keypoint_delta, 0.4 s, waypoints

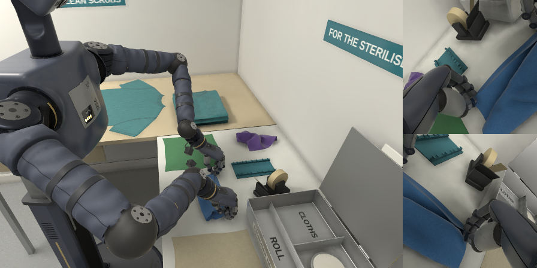R 67 738 618, 0 100 0, 95 0 30, 0, tips 15 41 122, 21 54 125, 4 55 124, -13 51 122, -27 54 109. L 43 739 819, 0 100 0, -100 0 9, 0, tips 15 -41 123, 21 -54 125, 4 -53 125, -13 -50 122, -27 -52 109. Base. Camera 1611, -1 56 83, 100 1 0

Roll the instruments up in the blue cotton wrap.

R496495500503501500503500500t500502499i500499499m500501500r500500500l500500500 L496496500503500499503499499t501496499i500503499m500500500r500499500l500500500 B500500500
